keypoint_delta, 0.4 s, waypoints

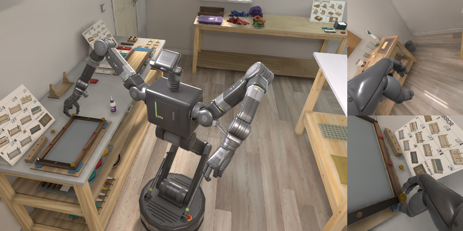R -655 1059 1356, -1 100 -1, -83 -1 -55, 31, tips 15 23 124, 24 70 125, 7 70 125, -10 40 66, -21 39 59. L 174 848 694, 0 100 0, 75 0 66, 46, tips 15 -16 124, 24 -77 125, 6 -77 125, -10 -40 66, -22 -39 60. Base. Camera 1119, 1 62 79, 100 -1 0

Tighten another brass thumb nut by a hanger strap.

R500501501468500523530499470t500500500i500500500m500500500l500500500 L500500501503500502497500496t500500500i500501500m500500500r500500500l500500499 B500500500
